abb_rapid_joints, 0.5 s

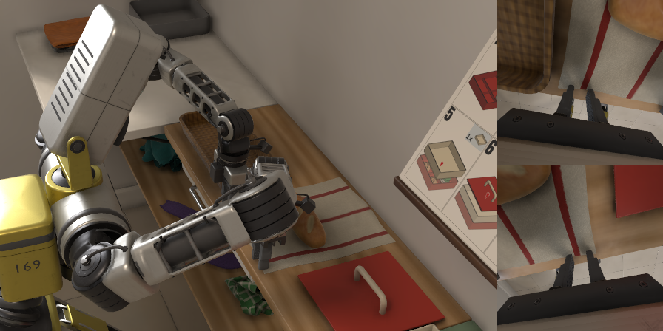R joints 125 23 -124 108 -58 67 -113, 380 -81 16, -7 0 -100, 1 -100 0, 24. L joints 113 34 -109 111 -71 80 -108, 379 110 17, -7 0 -100, 0 -100 0, 24. Torso joints 231. Base. Camera -79 -1199 1045, 30 78 -55, 94 -35 1
T_ROB_R: MoveAbsJ [125.1,22.9,-123.7,108.4,-58.4,66.7,-112.5], vmax, fine, tool0;
T_ROB_R: g_MoveTo 24.5;
T_ROB_L: MoveAbsJ [112.5,34.4,-108.7,111.3,-70.7,79.6,-108.2], vmax, fine, tool0;
T_ROB_L: g_MoveTo 23.9;
Set_torso [231.5];
Set_base [0.0,0.0,0.0];

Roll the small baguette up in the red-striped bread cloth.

T_ROB_R: MoveAbsJ [124.6,22.8,-123.9,108.6,-59.2,66.0,-112.2], vmax, fine, tool0;
T_ROB_R: g_MoveTo 20.5;
T_ROB_L: MoveAbsJ [111.9,34.2,-109.0,111.2,-71.3,79.1,-108.1], vmax, fine, tool0;
Set_base [-0.2,0.0,0.0];
